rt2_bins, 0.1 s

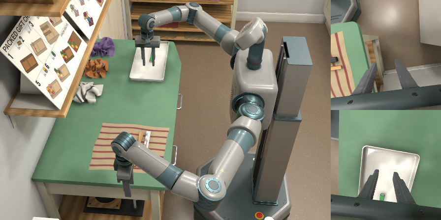R 571 -323 878, 0 1 -100, 100 3 0, 40. L 538 519 893, 0 0 -100, 1 100 0, 50. Base. Camera 284 1427 2195, 8 -72 -69, -100 -10 -2

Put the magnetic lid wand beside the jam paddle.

0 129 112 127 128 128 128 175 128 128 128 128 128 128 155 128 128 128
